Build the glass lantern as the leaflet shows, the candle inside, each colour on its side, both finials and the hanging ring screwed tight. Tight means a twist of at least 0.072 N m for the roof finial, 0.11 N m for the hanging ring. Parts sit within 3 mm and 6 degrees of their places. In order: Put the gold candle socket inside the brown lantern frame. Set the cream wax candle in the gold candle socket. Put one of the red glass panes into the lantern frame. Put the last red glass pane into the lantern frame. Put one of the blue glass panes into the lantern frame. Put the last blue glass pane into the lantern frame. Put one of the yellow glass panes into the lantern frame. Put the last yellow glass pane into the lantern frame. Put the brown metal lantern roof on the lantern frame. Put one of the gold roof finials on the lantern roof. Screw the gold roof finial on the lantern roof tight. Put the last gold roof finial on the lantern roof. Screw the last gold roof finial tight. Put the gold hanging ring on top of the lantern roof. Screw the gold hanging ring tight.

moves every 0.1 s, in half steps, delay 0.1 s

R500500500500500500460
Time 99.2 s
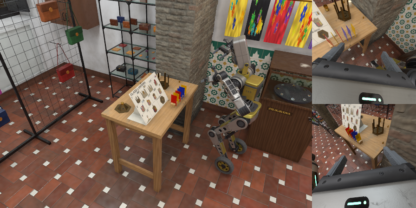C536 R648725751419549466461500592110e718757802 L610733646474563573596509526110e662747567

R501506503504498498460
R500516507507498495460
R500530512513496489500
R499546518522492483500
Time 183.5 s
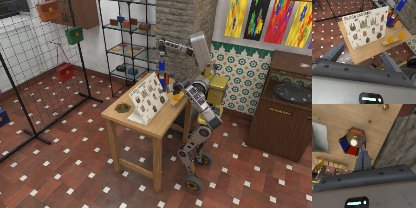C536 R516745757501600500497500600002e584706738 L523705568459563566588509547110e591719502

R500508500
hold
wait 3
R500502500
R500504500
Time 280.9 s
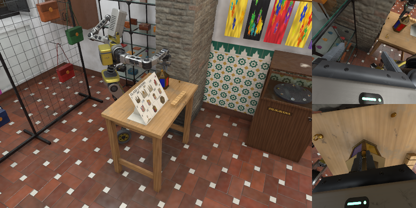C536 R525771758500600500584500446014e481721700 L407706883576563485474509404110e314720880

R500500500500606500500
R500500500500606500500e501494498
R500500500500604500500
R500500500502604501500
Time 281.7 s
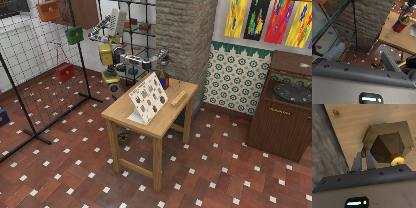C536 R525771758501600500444500417014e481721700 L407706883576563485474509404110e314720880

R500500500502606501500e501494498
R500500500502606501500
R500500500500604500500
R500498500500604500500
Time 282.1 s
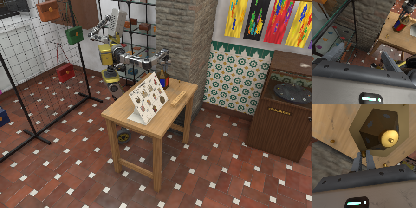C536 R525771758500600500401500483014e481721700 L407706883576563485474509404110e314720880

R500498500500588500500
R500498500500548500500
hold
hold
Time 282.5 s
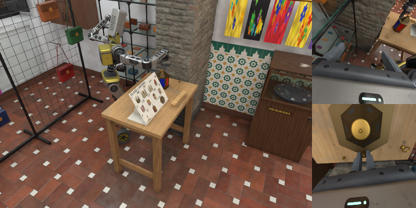C536 R525771758501600500406501534014e481721700 L407706883576563485474509404110e314720880

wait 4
R500496500
hold
hold
R500496500500500500514
R500496500500500500506
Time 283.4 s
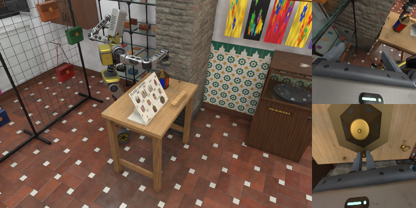C536 R525770758501600500406501533028e481721700 L407706883576563485474509404110e314720880

hold
hold
R500502500500484500500
R500502500500444500500
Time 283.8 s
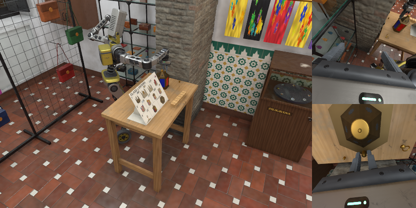C536 R525770758501600500404501529020e482721700 L407706883576563485474509404110e314720880

R500500500500410500500
R500500500500396500500
R498500499500394500500e501494498
R498500499498396499500
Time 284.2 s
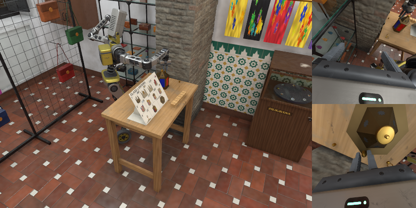C536 R525770758500600500406500466020e481721700 L407706883576563485474509404110e314720880

R500500500498396499500
R500502500500396500500
R500500500500396500500
R500500500500396500500
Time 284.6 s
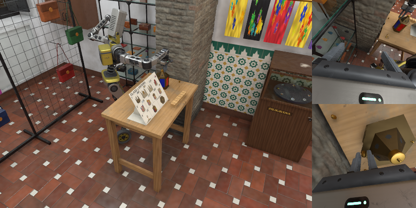C536 R525770758500600500468500405020e481721700 L407706883576563485474509404110e314720880

R500500500500394500500
R500500500500394500500e503494499
R500500500498396499500
R500500500500396500500
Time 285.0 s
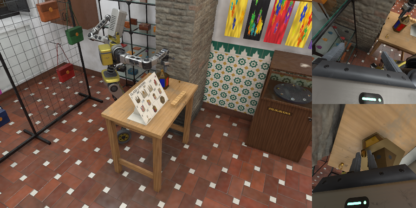C536 R525770758500600500546500411020e481720700 L407706883576563485474509404110e314720880

R500500500500396500500
R500500500500396500500
R500500500500396500500
R500500500500394500500
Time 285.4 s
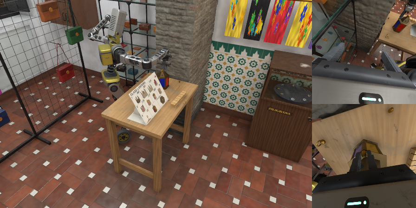C536 R525770758500600500596500471020e481721700 L407706883576563485474509404110e314720880

R500500500500394500500
R500500500500396500500e501494498
R500500500500396500500
R500498500501396498500
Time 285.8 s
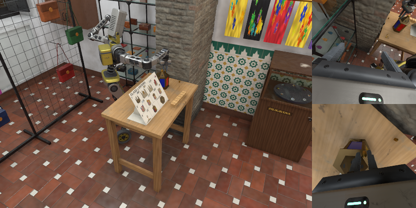C536 R525770758500600500587500548020e481720700 L407706883576563485474509404110e314720880

R500500500500396500500
R500500500498396499500
R502500501498396499500
R500500500500394500500
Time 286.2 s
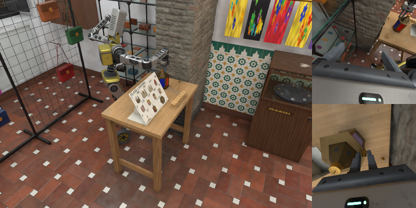C536 R525770758501600500527500596020e481721700 L407706883576563485474509404110e314720880

R500500500500394500500e501496498
R500500500500396500500
R500500500500412500500
R500500500500452500500
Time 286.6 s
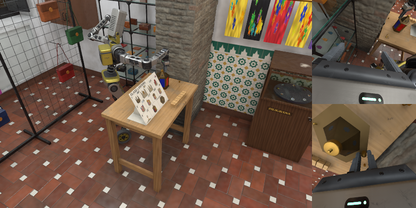C536 R525770758500600501453500588020e481721700 L407706883576563485474509404110e314720880

R500500500
hold
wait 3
R500502500
hold
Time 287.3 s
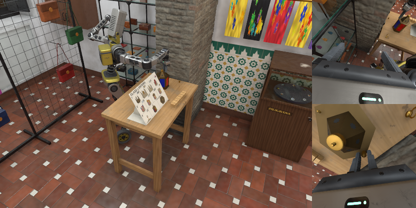C536 R525770758500600501448500586020e481721700 L407706883576563485474509404110e314720880

hold
hold
R500500500500500500480
hold
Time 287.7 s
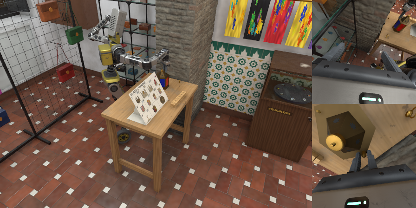C536 R525770758500600501448500586019e481721700 L407706883576563485474509404110e314720880

hold
hold
R500500500500516500500
R500500500500558500500
R500500500500592500500
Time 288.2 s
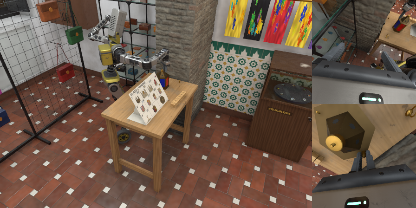C536 R525770758500600501458500591014e481721700 L407706883576563485474509404110e314720880

R500500500500602500500
R500500500500604500500e501494498
R500500500500604500500
R500500500502604501500
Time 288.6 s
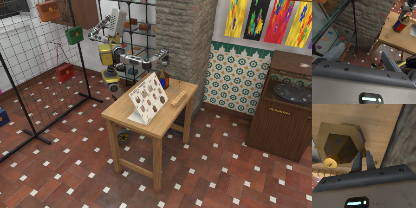C536 R525771758501600500534500594014e481721700 L407706883576563485474509404110e314720880

R500500500502604501500
R500500500502604501500
R500500500500604500500
R500500500500604500500
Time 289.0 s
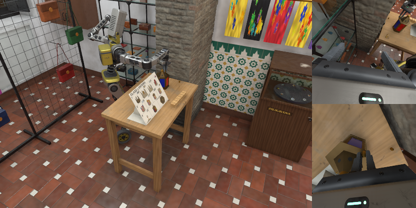C536 R525771758500600500586500551014e481721700 L407706883576563485474509404110e314720880

R500500500500604500500e501494498
R500500500500604500500
R500500500502604501500
R500500500502604501500
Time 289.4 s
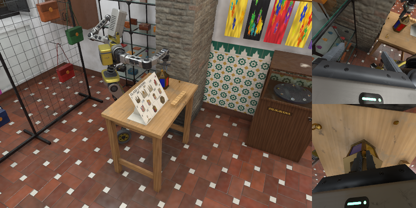C536 R525771758500600500593500464014e481721700 L407706883576563485474509404110e314720880

R500500500500606500500
R500500500500606500500
R500500500500604500500
R500500500500604500500e501494498
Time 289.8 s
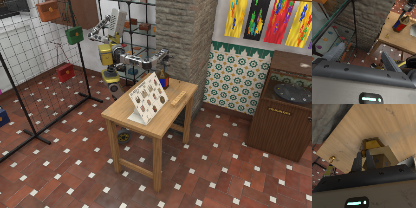C536 R525771758500600500539500408014e482721700 L407706883576563485474509404110e314720880

R500500500500604500500
R500500500500604500500
R500500500502604501500
R500500500502604501500
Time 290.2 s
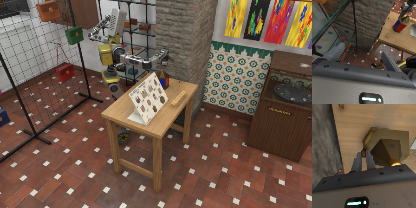C536 R525771758500600500471500404014e482721700 L407706883576563485474509404110e314720880

R500500500500604500500
R500500500500606500500
R500500500500606500500e499496497
R500500500500606500500
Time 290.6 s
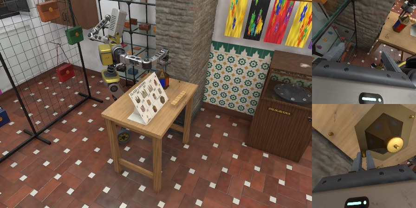C536 R525771758500600500412500453014e482721700 L407706883576563485474509404110e314720880

R500500500500606500500
R500500500500590500500
R500500500500548500500
hold
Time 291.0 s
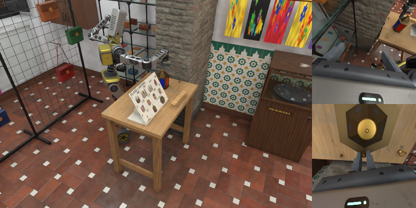C536 R525771758500600500404500530014e482721700 L407706883576563485474509404110e314720880

hold
R500500500500502500514
R500500500500502500511
hold
